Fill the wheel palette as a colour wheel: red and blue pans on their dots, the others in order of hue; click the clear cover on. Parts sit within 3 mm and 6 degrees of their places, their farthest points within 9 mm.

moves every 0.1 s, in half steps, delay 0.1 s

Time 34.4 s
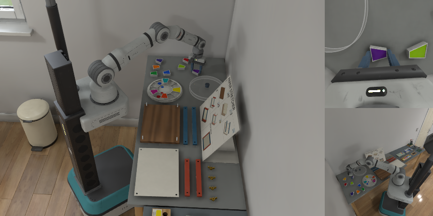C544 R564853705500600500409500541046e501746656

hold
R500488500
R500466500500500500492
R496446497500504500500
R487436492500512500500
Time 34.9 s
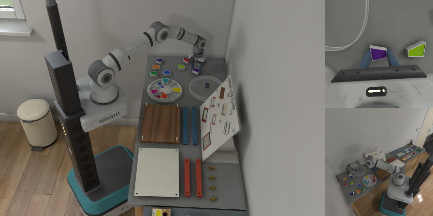C544 R564850705500600500409500540046e500744656

R474440483500528500500
R456454471500548500500
R439472459500566502500
R424486451500582502500
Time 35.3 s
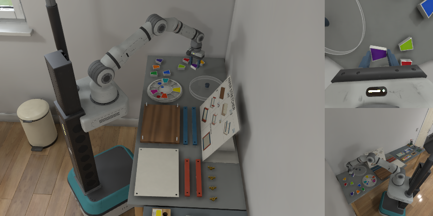C544 R558838701501600500419500559046e496730653

R417496444498590502500
R414500442498594500500
R412500442500594500500
R412500442500594502500
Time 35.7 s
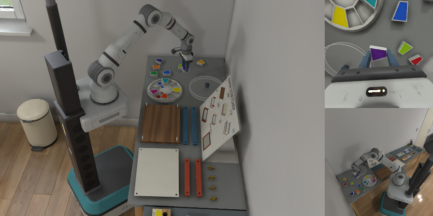C544 R541837690500600500472500596046e488714647

R412500442500594502500
R415500444500594502500
R415500444500596502500
R412500442498596502500
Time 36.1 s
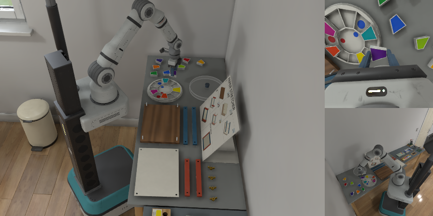C544 R522837677500600500541500591046e479703642

R412504442498594500500
R415510444500592500500
R421520449500586502500
R434530456500576502500
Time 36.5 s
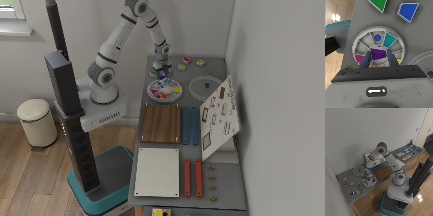C544 R503838665500600500591500542046e472695638

R450532466500556500500
R467526478500536500500
R482514488500520500500
R494506497
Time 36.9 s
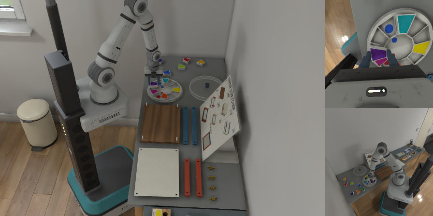C544 R491844657500600500600500500046e472696639

hold
hold
hold
R502504500
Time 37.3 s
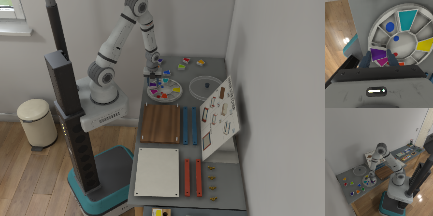C544 R490845657500600500600500496046e472696640

R502512500
R502516500
R500518500
R500516500
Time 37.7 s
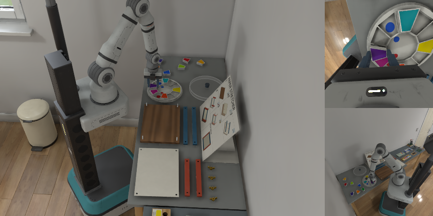C544 R491848657500600500600500496046e473698641

R500514500
R500512500
R500508500
hold
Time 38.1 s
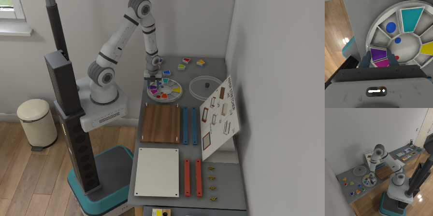C544 R491851657500600500600500496046e476701643

hold
R500500500500500500516
hold
hold
hold
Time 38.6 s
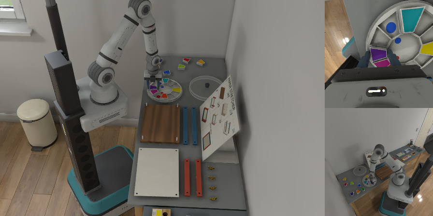C544 R491851657500600500600500497057e476701643

hold
hold
R500492500
R500478500
R498464504
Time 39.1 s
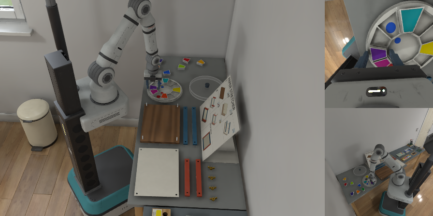C544 R491850657500600500600500497062e476700643

R500456514500498500500
R500458534500496500500
R503468558500494500500
R504482580498490502500
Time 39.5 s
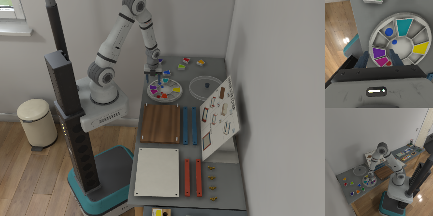C544 R491841662500600500600500498062e469695640

R506492600498488502500
R505498610500488500500
R505500612502488500500
R505504612502488500500
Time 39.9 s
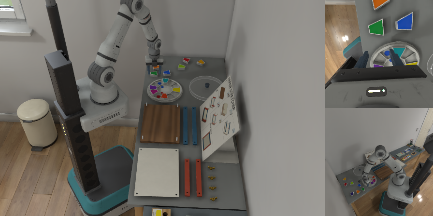C544 R492839684500600499600500507062e466698648

R505510612500490500500
R504520602500490500500
R505530588502490500500
R504530566502492500500
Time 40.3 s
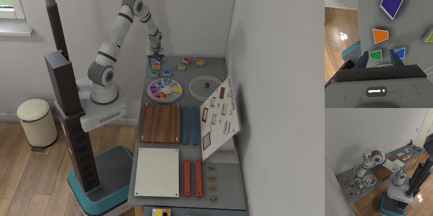C544 R494843707500600499599500515062e465707660

R503524542
R501514522
hold
hold
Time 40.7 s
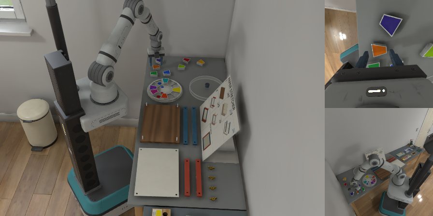C544 R494847716500600499598500518062e465714667

hold
hold
R502508502500498500500
R502518502
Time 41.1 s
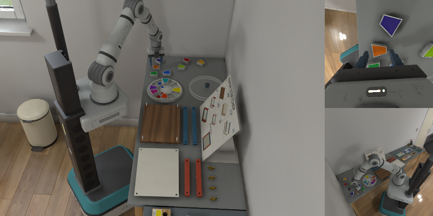C544 R494847715500600500598500518062e465714667

R502522500
R502522500
R500516500
R500510500
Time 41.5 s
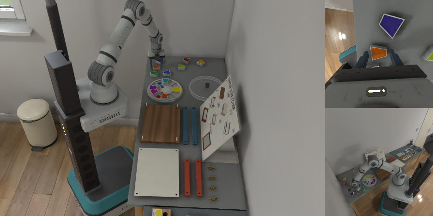C544 R495852716500600500598500519062e467717669

hold
hold
R500500500
hold
R500500500500500500479
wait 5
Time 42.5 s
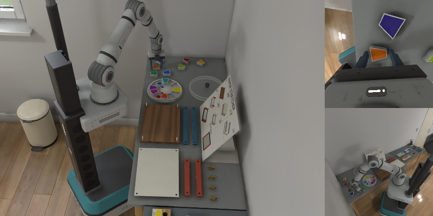C544 R495853716500600500598500519062e467718669

hold
hold
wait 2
R498496500500500500492
R500478500
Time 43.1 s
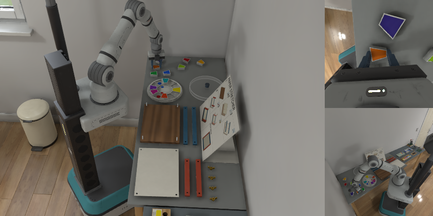C544 R495853716500600500598500519046e467718669

R500456498500498500500
R503440488500492500500
R507436473500482500500
R516448450500466500500
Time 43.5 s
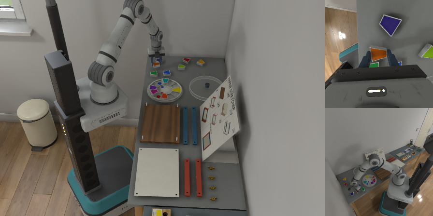C544 R495845715500600500598500521046e465713665

R525464426500450500500
R533482403500432500500
R537494387498420500500
R538500379498416500500
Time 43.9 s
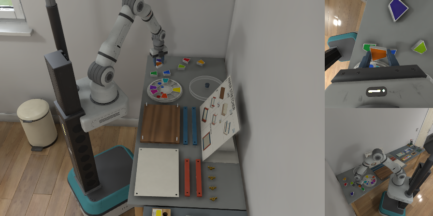C544 R500837700500600500584500555046e467703654

R538500379500414500500
R538500379500414498500
R540500376498414498500
R540506378498414498500
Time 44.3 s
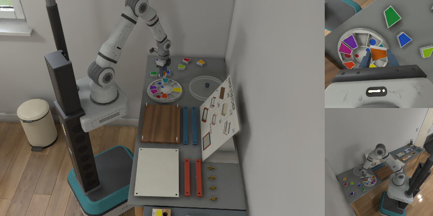C544 R508837673500600501534499594046e473697641

R538516383498416500500
R534526395498424500500
R528534414498438498500
R519530441498458498500
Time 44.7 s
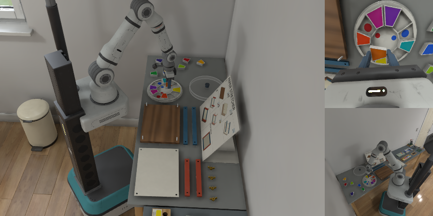C544 R516840648499600500474500597046e481697629

R512520466500474500500
R506510485500488500500
hold
R500500500
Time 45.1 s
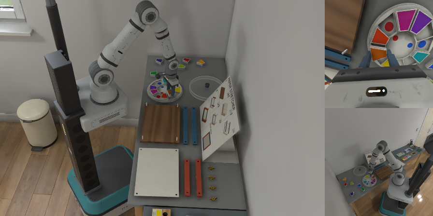C544 R519845639500600500453500588046e486699625

hold
hold
R498504500500498500500
R498512500
R498518500
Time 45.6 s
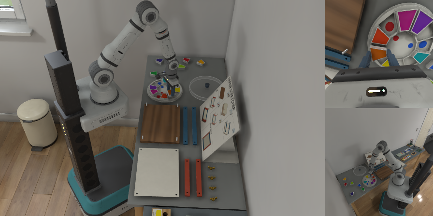C544 R519845639500600500453500588046e486700625

R500518500
R500516500
R500514498
R500512500
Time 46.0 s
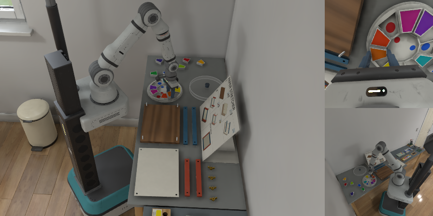C544 R518849639500600500453500588046e489703626

R500508500
hold
hold
R500500500500500500516
hold
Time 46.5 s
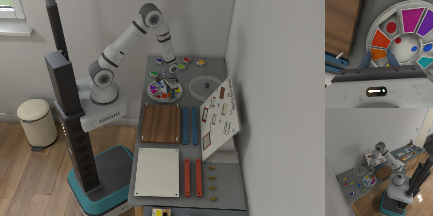C544 R518851639500600500453500588046e490704627

hold
hold
R500498500
R500484500
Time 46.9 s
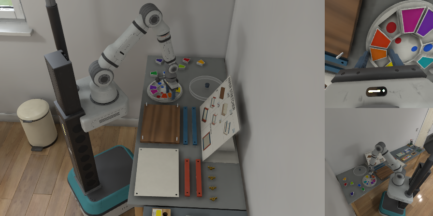C544 R518851639500600500453500588062e490704627

R500468500
R501458510500496500500
R505456526500492500500
R514464553500484500500
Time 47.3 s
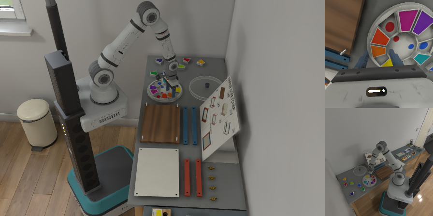C544 R519845640500600500452500588062e486700626

R519476576500476500500
R526488600500470500500
R530496615500466500500
R533500623500462500500
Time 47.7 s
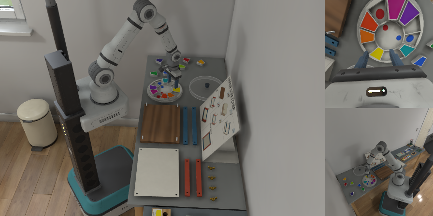C544 R523839656500600500438500578062e483700632

R533500625502462500500
R531498623502462500500
R531500623502462500500
R533506623502462500500
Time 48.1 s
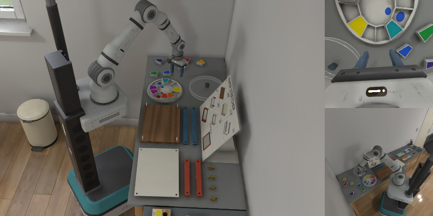C544 R530839683500600500418500558062e484709645

R532514619502462500500
R529526605500468500500
R523536588500474500500
R515532559502482500500
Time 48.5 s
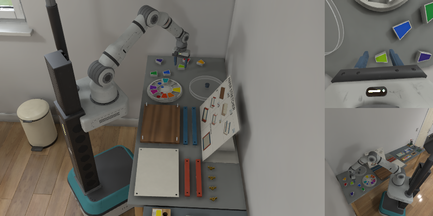C544 R537843708500600499406500533062e486724658

R510520535502488500500
R506508513
R500502504
hold
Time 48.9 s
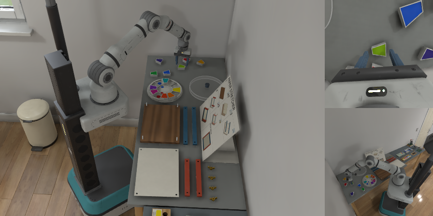C544 R539848717500600500403500523062e488733663

hold
hold
hold
R500508498
R500518498
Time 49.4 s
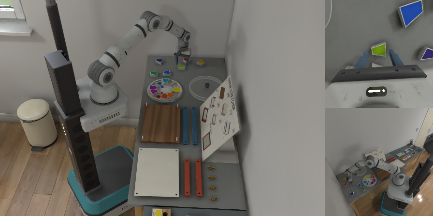C544 R539848717500600500403500524062e488733663

R500522500
R502520500
R500516500
R500510500
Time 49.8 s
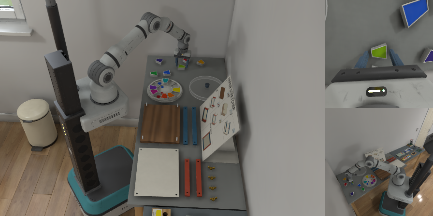C544 R539852717500600500403500524062e489735664

R500504500
hold
hold
R498500500500500500479
hold
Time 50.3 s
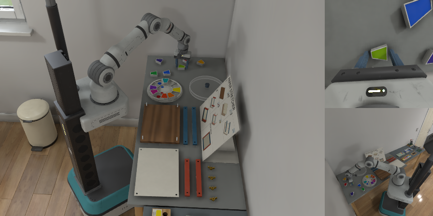C544 R539853717500600500403500524062e489737664

R500498500
hold
hold
hold
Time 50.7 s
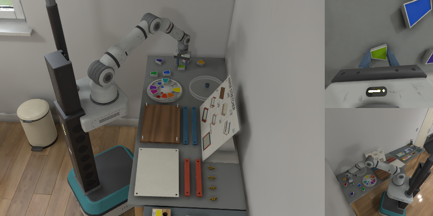C544 R539853717500600500403500524046e489736664

R500496500
R500478500500500500492
R500456498500502498500
R497440492500510500500
R496436484500520500500
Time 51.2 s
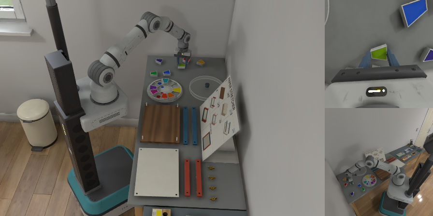C544 R539849717500600500403500524046e488733663

R492446471500538500500
R489462457500556500500
R487482443500574500500
R484494433500586502500
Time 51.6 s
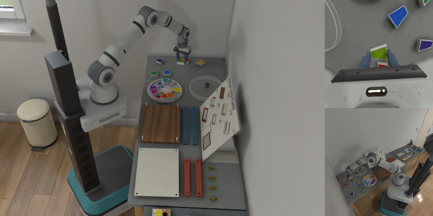C544 R538837711501600500413500550046e485722658

R481500430500592502500
R483500427500594500500
R483500427500596500500
R481498430500596500500
